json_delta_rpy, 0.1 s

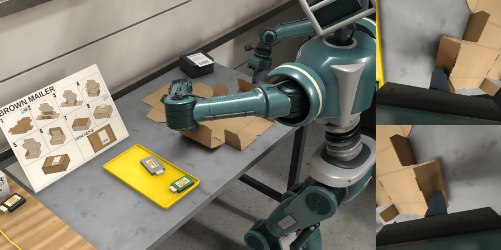R 431 -193 85, 1 27 -96, 1 -96 -27, 0. L 427 206 85, 0 -28 -96, 1 -96 28, 0. Base. Camera -489 1277 1120, 54 -61 -59, -76 -65 -1

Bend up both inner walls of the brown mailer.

{"right": {"position": {"x": -0.3, "y": 13.6, "z": 8.1}, "rotation": {"roll": -2.6, "pitch": -0.3, "yaw": -0.1}}, "left": {"position": {"x": 0.0, "y": -14.3, "z": 7.5}, "rotation": {"roll": 2.7, "pitch": -0.2, "yaw": 0.0}}}
